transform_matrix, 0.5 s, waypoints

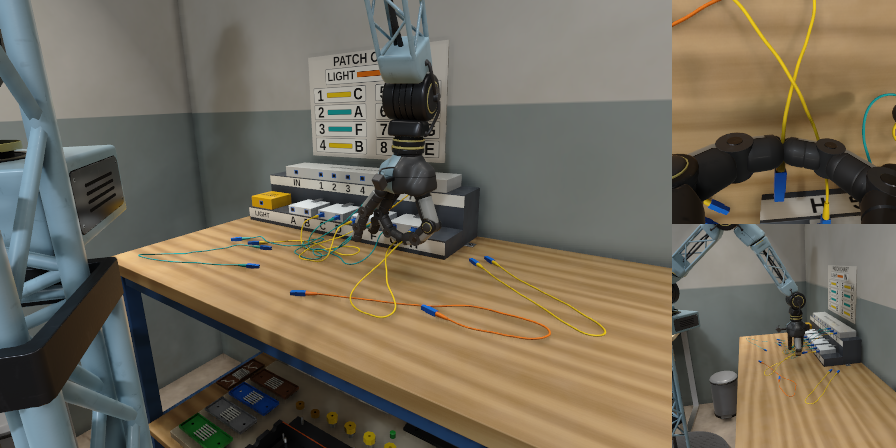R 385 -558 76, 5 3 -100, 83 56 6, 0, tips 0 -12 158, 30 96 176, 0 8 160, -30 99 175. Base. Camera -366 -271 347, 94 -19 -28, -21 -98 -4
matrix: -0.561 0.827 0.050 0.385 0.828 0.560 0.030 -0.558 -0.003 0.058 -0.998 0.076; gripper: 0.000; thumb: 0.000 -0.012 0.158; index: 0.030 0.096 0.176; middle: 0.000 0.008 0.160; ring: -0.030 0.099 0.175
base: 0.000 0.000 0.000

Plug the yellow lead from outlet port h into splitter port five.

matrix: -0.595 0.803 0.036 0.483 0.802 0.591 0.088 -0.545 0.049 0.082 -0.995 0.132; thumb: 0.000 0.005 0.146; index: 0.030 0.095 0.176; middle: 0.000 -0.020 0.139; ring: -0.030 0.100 0.175
